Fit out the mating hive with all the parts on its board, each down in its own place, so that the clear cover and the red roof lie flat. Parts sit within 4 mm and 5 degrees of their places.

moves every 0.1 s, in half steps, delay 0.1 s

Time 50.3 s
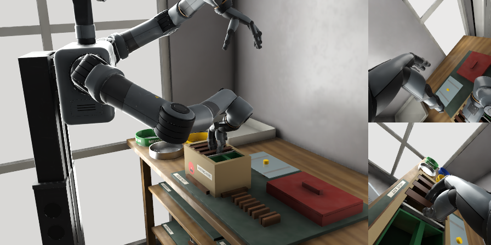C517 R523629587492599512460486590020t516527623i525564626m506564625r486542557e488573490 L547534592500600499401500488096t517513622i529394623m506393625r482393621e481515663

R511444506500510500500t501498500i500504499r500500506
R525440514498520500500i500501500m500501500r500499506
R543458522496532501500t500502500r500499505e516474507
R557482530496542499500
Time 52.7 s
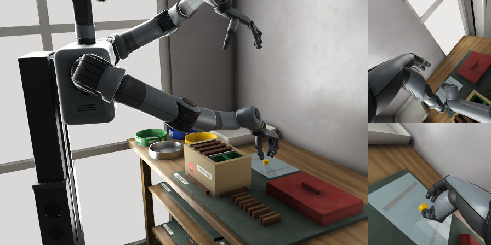C517 R577647614505600503582495557028t517524623i526569625m506569625r487540567e493580537 L547534592500600499401500488096t517513622i529394623m506393625r482393621e481515663

R498530498i499494500m500495500
Rt500504500i499494500m500495500
Rt500504500i499494500m500495500
Rt500504500i499494500m500495500
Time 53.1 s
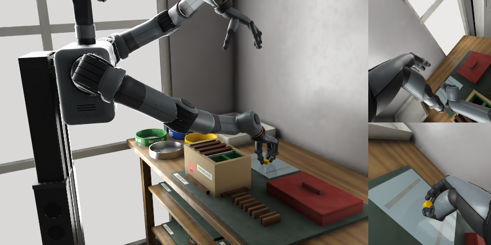C517 R577652614505600503582495556019t517529624i525564625m506564625r487540567e491582540 L547534592500600499401500488096t517513622i529394623m506393625r482393621e481515663

Rt500499500i500498500m500499500
Rt501510497i500494498m500495498r500500499
Rt502521493i499490496m500491495r500500497
R500500500t503529488i499486494m500487493
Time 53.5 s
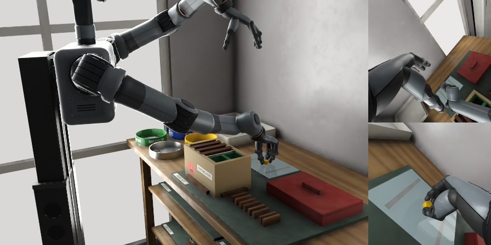C517 R577652614505600503582495556015t517530623i525560625m506561625r487540566e491582540 L547534592500600499401500488096t517513622i529394623m506393625r482393621e481515663

R500488500t503528489m500488494r500500497
R500470500i499486494m500487494r500500497e510488478
R495444497t504527490r500500497e518482458
R488420492i499486495r500500497
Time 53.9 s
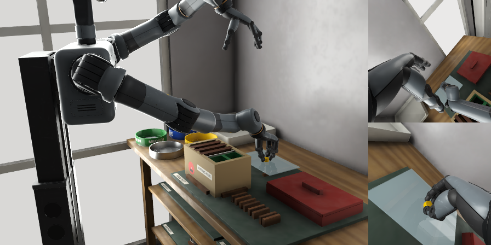C517 R577648614505600502583495556012t516531623i525560624m506561624r487540562e492581538 L548535592500600499401500488096t517513622i529394623m506393625r482393621e481515663

R473404485
R453400476r500500497
R432410464
R414426455
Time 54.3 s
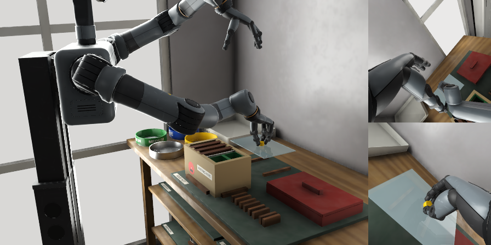C517 R569629610505600503583494556012t517532623i525560625m506561624r487541559e495578523 L548535592500600499401500488096t517513622i529394623m506393625r482393621e481516663

R403448449i499485494r500501498e480498406
R396464447e472500410
R392482445e463506415
R392494445r500502499e457510423
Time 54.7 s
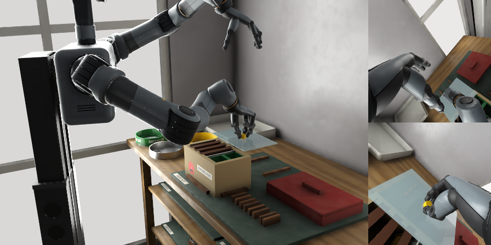C517 R547619599505600503582494556012t517532623i525560625m506561624r487541557e491578502 L547534592500600499401500488096t517513622i529394623m506393625r482393621e481515663

R399506450498498502500e454510431
R410512456e456508441
R433514468e465508458
R457514480e477506474
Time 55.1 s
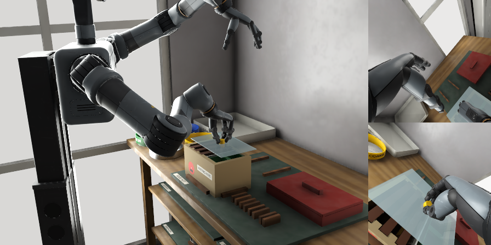C517 R527620589505600503582494557012t517532623i525560625m506561624r486543556e482580487 L547534592500600499401500488096t517513622i529394623m506393625r482393621e481515663

R480510490
hold
hold
hold
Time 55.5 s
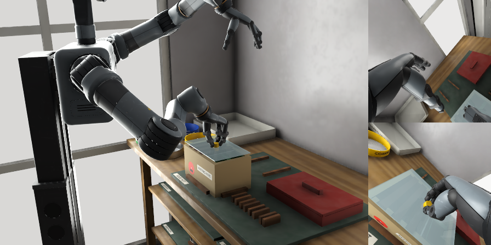C517 R523622587504600502582495557012t517532623i525560625m506561624r486543556e478581484 L547534592500600499401500488096t517513622i529394623m506393625r482393621e481515663

R498502502
R498504502
R498508500500498500500
R500510500
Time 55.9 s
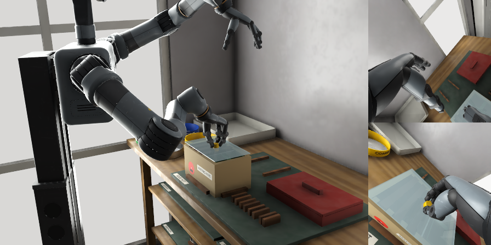C517 R523623587504600502582495557012t517532623i525560625m506561624r486543556e478581484 L547534592500600499401500488096t517513622i529394623m506393625r482393621e481515663

R500508500
R498504500
hold
R500500500
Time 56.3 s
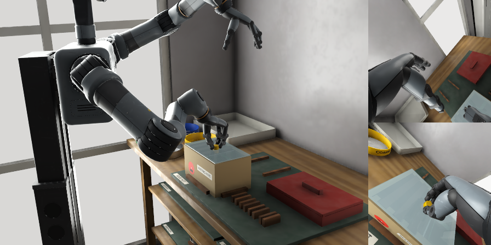C517 R523625587504600502581495558012t517532623i525560625m506561624r486543556e478582484 L547534592500600499401500488096t517513622i529394623m506393625r482393621e481515663

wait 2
R500502500t503521493i499489496m500490496
Rt501507498i500496499m500497499
Rt500499500i500501500m500501500
Rt500499500i500501500m500501500
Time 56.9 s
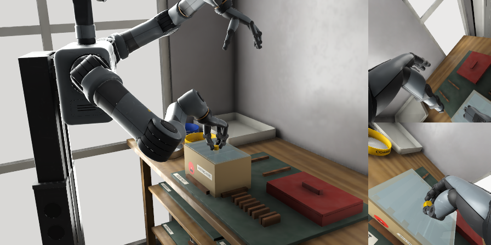C517 R523625587504600502581495558013t517531623i525560625m506561625r486543556e478582484 L547534592500600499401500488096t517513622i529394623m506393625r482393621e481515663

Rt500499500i500502500m500502500
R500498500t500498500i500502500m500502500
R500480498t500495500i501507500m500506500r500499502
R504458497t500491500i501509500m500509500r500498506
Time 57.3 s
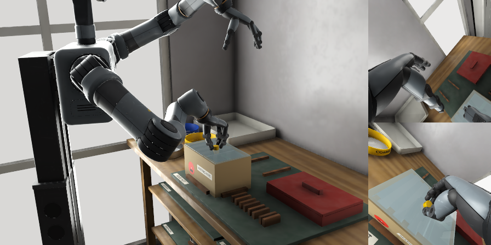C517 R523624587504600502582496558019t517528623i525563625m506564625r486543556e478582484 L547534592500600499401500488096t517513622i529394623m506393625r482393621e481515663

R522452486500502500500t500494500i501507500m500507500r500497506
R545462471500504500500t500497500m500503500r500498507
R574480451500504500500r500499505
R598498436500506500500r500500504
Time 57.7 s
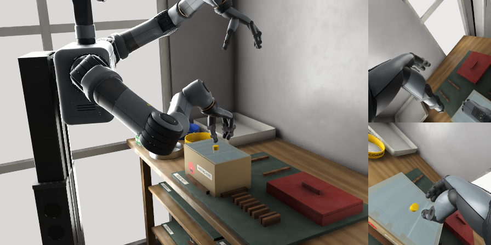C517 R530615583504600502582495556033t517522623i526571625m506571625r487540563e479577482 L547534592500600499401500488096t517513622i529394623m506393625r482393621e481515663

R609510430500508500500e501470482
R611520430500508500500
R609526430500506500500
R607530431500506498500
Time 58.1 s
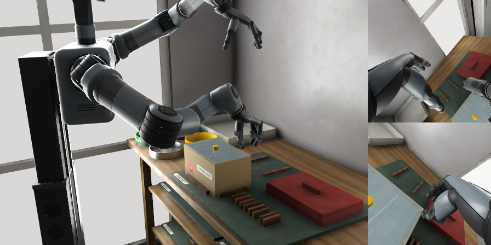C517 R553618567504600502585496552033t517522623i526571625m506571625r487540566e480571479 L547534592500600499401500488096t517513622i529394623m506393625r482393621e481515663

R605534433502508498500
R603538433500508498500
R603542433500506498500
R601546434500506498500
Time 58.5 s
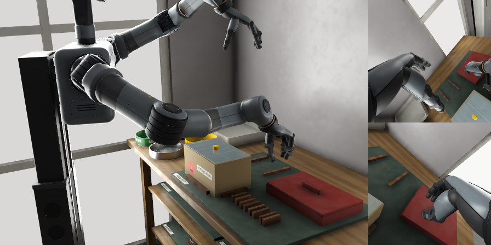C517 R577625552504600502588495547033t517522623i526571625m506571625r487540566e483571482 L547534592500600499401500488096t517513622i529394623m506393625r482393621e481515663

R594552439500506498500
R582552450500506498500
R557548467
R529538482
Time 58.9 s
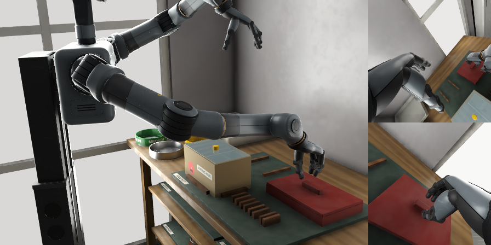C517 R597636540505600503590494543033t517522623i526571625m506571625r487540566e490572493 L548535592500600499401500488096t517513622i529394623m506393625r482393621e481515663

R509522494
hold
R498502500500502500500
hold
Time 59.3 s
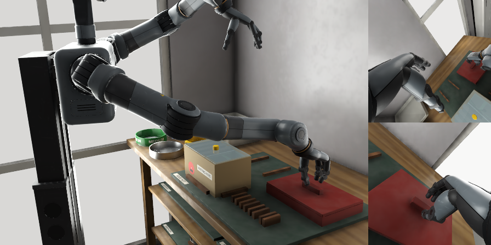C517 R599639538506600502590494543033t517522623i526571625m506571625r487540566e492573499 L547534592500600499401500488096t517513622i529394623m506393625r482393621e481515663

hold
R498512502t500503500i500496500m500497500
R496524503t500505500i499494500m500495500
R498526502m500495500
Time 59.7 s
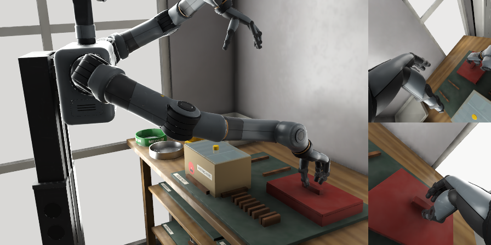C517 R599642538505600502590494543030t517523623i526570625m506570625r487540566e492574499 L547534592500600499401500488096t517513622i529394623m506393625r482393621e481515663

R500520500t500504500i499494500m500494500
R498510500t500504500i499494500m500494500
Ri499494500m500494500
R500500500t500504500i499493499m500494499
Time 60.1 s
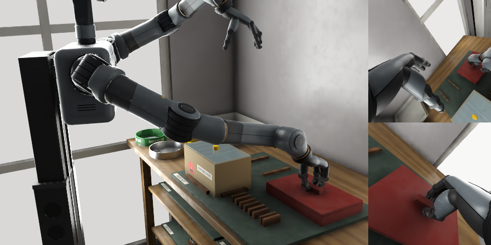C517 R598645538505600502590494543018t517528624i525563625m506563625r487540566e492575501 L547534592500600499401500488096t517513622i529394623m506393625r482393621e481515663

Rt501505499i500496499m500497499
Rt502517495i499492497m500494497r500500498
Rt503527490i499488495m500490494r500500497
Rt503528489i499486495m500488494
R500498500t503528489i499485494m500486494r500500497
R500484500i499484494r500500497
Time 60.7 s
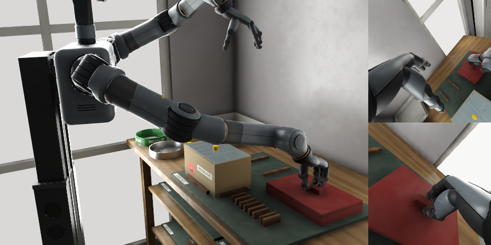C517 R599645538505600502590494543014t516530623i525561625m506561624r487540563e492575501 L547535592500600499401500488096t517513622i529394623m506393625r482393621e481515663

R500466500e502482481
R500436500r500500497
R498410500
R487388509
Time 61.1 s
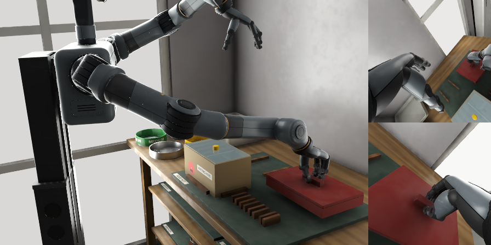C517 R599635538506600502590494543014t516530623i525560625m506561625r487540560e492572497 L548535592500600499401500488096t517513622i529394623m506393625r482393621e481515663

R471380518r500501498
R446392535
R422412550e478466449
R406436561r500501499
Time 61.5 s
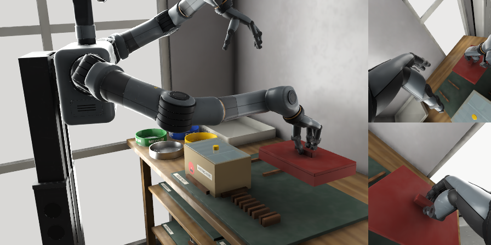C517 R590612544506600502590494543014t516530623i525560625m506561625r487541558e489564487 L547535592500600499401500488096t517513622i529394623m506393625r482393621e481515663

R397456567
R391474570
R388486573
R386496575
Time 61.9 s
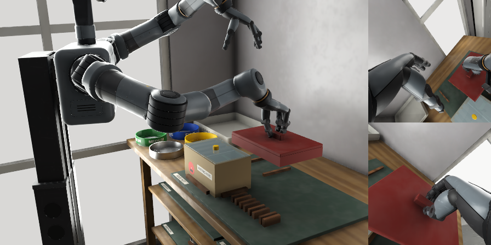C517 R568603558506600502590494543014t516530623i525560625m506561625r487542557e484561478 L547534592500600499401500488096t517513622i529394623m506393625r482393621e481515663

R386504575
R388510574500500502500e502520512
R390514572
R395516569
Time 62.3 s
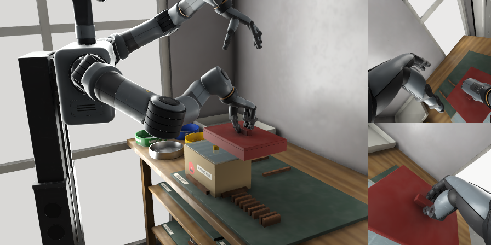C517 R543605574506600502590494542014t516530623i525560625m506561625r487542557e482565478 L547534592500600499401500488096t517513622i529394623m506393625r482393621e481515663

R404518561500502502500
R427514547
R455510529
R478506514
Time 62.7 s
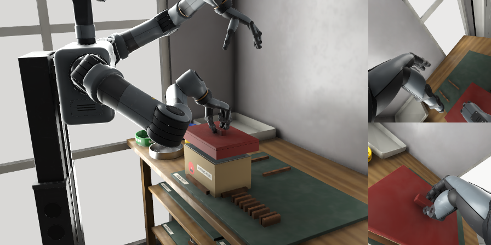C517 R525608586505600502591494542014t516530623i525560625m506561625r487542557e484573485 L547534592500600499401500488096t517513622i529394623m506393625r482393621e481515663

hold
hold
hold
R500504502500500498500
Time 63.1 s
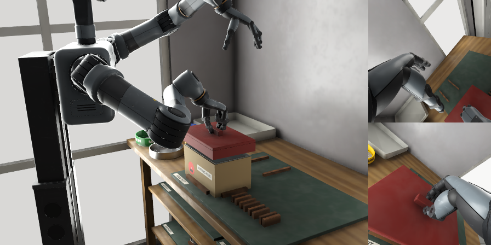C517 R523609587505600502591495542014t516530623i525560625m506561625r487542557e484574486 L547534592500600499401500488096t517513622i529394623m506393625r482393621e481515663

R500512502499500496500
R498520502
R500524500
R500526500e498504498
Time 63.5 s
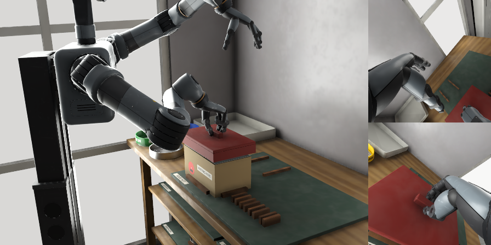C517 R523612588506600502591493542014t516530623i525560625m506561625r487542557e484575486 L547534592500600499401500488096t517513622i529394623m506393625r482393621e481515663

R500524500
R500520500
R500514500
R500506500
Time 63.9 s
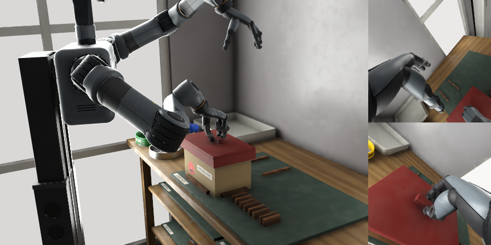C517 R523617587506600502591493542014t516530623i525560625m506561625r487542557e483577486 L547534592500600499401500488096t517513622i529394623m506393625r482393621e481515663

hold
hold
hold
R500502500t502514496i499492498m500493497
Rt501500500i500499500m500499500
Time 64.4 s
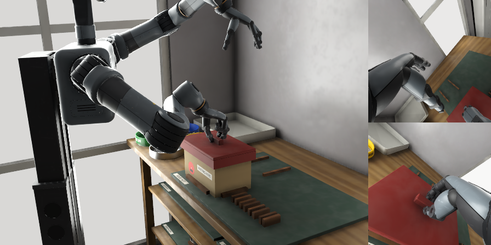C517 R523618587506600502591493542014t516530623i525560625m506561625r487542557e483577486 L547534592500600499401500488096t517513622i529394623m506393625r482393621e481515663

Rt500499500i500501500m500501500
Rt500499500i500502500m500502500
Rt500499500i500502500m500502500
R500498498t500498500i500503500m500503500
R499480496t500492500i501509500m500509500r500499503
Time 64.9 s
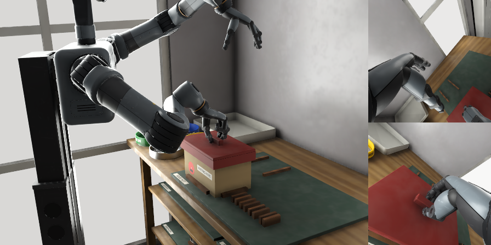C517 R523618587506600502591493542019t517528623i525563625m506563625r487542557e483577486 L547534592500600499401500488096t517513622i529394623m506393625r482393621e481515663

R498456488t500487500i501514499m500513499r500499505
R496432466t500484500i502517499m500517499r500499505
R494420446t500486500i501515500m500515500r500499506
R493432444t500492500i501509500r500499505e480448451
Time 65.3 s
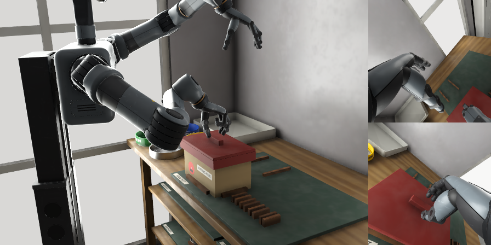C517 R523609584506600502591493542043t517516624i526576625m506576625r487541561e482573483 L548535592500600499401500488096t517513622i529394623m506393625r482393621e481515663

R493452452m500504500
R494460460e476484470
R496462466498500498500e463568497
R497468466e448644538
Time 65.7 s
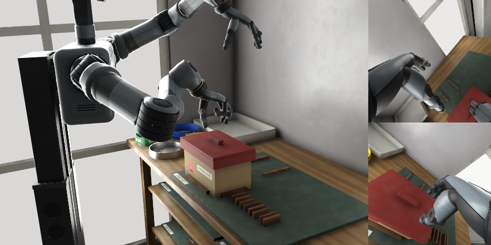C517 R522597573507600502591493542060t516508624i527585625m506585625r487540566e477565473 L547534592500600499401500488096t517513622i529394623m506393625r482393621e481515663

R499476464500504500500e443652564
R499488474500504502500e462592548
Re490530520
hold
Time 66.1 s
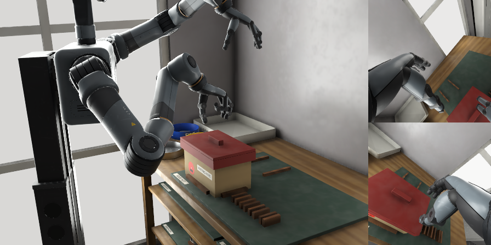C517 R521591567507600502591493541060t516508624i527585625m506585625r487540566e467591482 L547534592500600499401500488096t517513622i529394623m506393625r482393621e481515663

hold
hold
hold
hold
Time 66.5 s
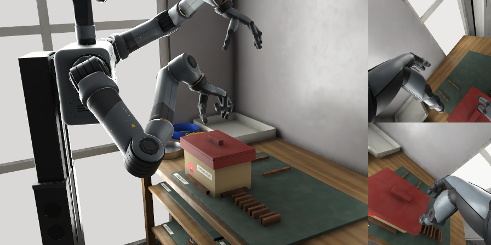C517 R521592567507600502591493541060t516508624i527585625m506585625r487540566e467592483 L547535592500600499401500488096t517513622i529394623m506393625r482393621e481515663

hold
hold
hold
hold
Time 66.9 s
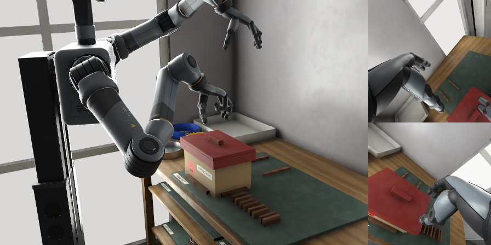C517 R521592567507600502591493541060t516508624i527585625m506585625r487540566e467592483 L547534592500600499401500488096t517513622i529394623m506393625r482393621e481515663

R500500500
hold
hold
hold
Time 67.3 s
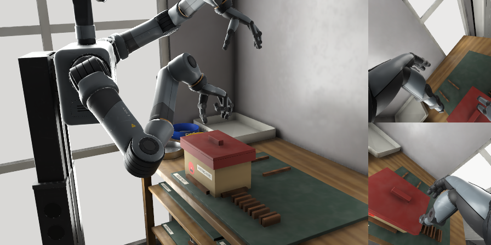C517 R521592567507600502591493541060t516508624i527585625m506585625r487540566e467592483 L547534592500600499401500488096t517513622i529394623m506393625r482393621e481515663

done
